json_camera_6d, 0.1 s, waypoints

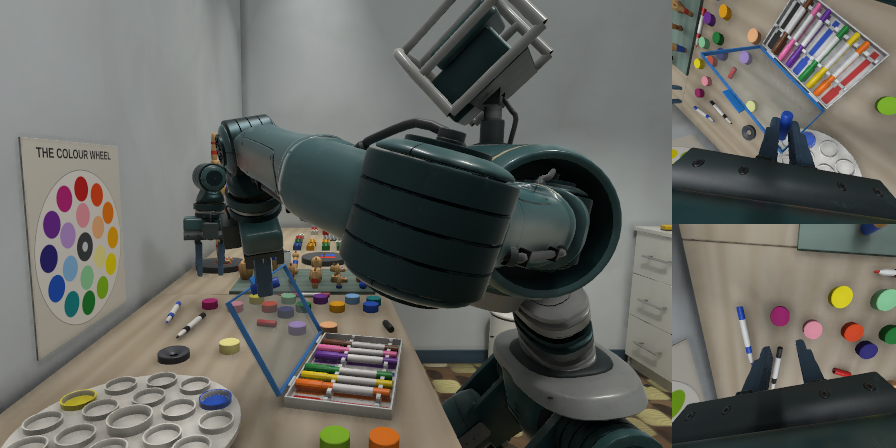R -283 104 993, -3 99 13, 95 -1 31, 33. L -101 82 617, -2 83 56, 28 55 -79, 14. Base. Camera 331, 1 -99 -13
{"right": {"position": [-0.283, 0.104, 0.993], "rotation": [-0.308, -0.138, 0.941, 0.951, -0.013, 0.309], "gripper": 0.033}, "left": {"position": [-0.101, 0.082, 0.617], "rotation": [0.961, -0.144, 0.237, 0.277, 0.546, -0.791], "gripper": 0.014}, "base": [0.000, 0.000, 0.000]}

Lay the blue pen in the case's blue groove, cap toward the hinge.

{"right": {"position": [-0.333, 0.124, 0.978], "rotation": [-0.216, -0.134, 0.967, 0.976, -0.019, 0.215], "gripper": 0.033}, "left": {"position": [-0.080, 0.099, 0.632], "rotation": [0.999, 0.052, -0.008, -0.038, 0.603, -0.797], "gripper": 0.000}, "base": [0.000, 0.000, 0.000]}
